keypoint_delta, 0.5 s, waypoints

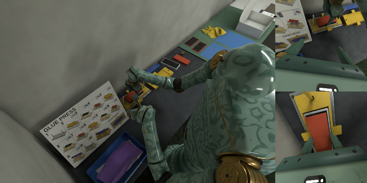R -29 943 692, -1 100 0, 73 1 -69, 55. L 4 810 481, -15 78 60, 97 -1 26, 110. Base. Camera 992, 0 80 60, 100 0 0

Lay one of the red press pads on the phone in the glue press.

R502506500510501492490501510 L500500500500500500500500500
